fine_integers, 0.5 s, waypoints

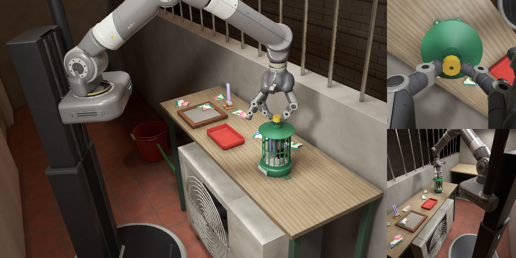R 709 -5 239, 0 -1 -100, -92 39 0, 26, tips 0 -26 175, 30 96 176, 0 23 177, -30 95 176. Base. Camera 517 -1191 883, -8 86 -50, 99 4 -10
70936,-548,23858,17343,-26152,86,2621,0,-2611,17523,3034,9566,17585,0,2340,17750,-3034,9466,17650,0,0,0

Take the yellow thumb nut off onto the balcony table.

71269,-5722,28701,12776,-28676,37,1146,0,-1417,17155,3034,9530,17601,0,349,17007,-3034,9503,17645,-17,0,-3
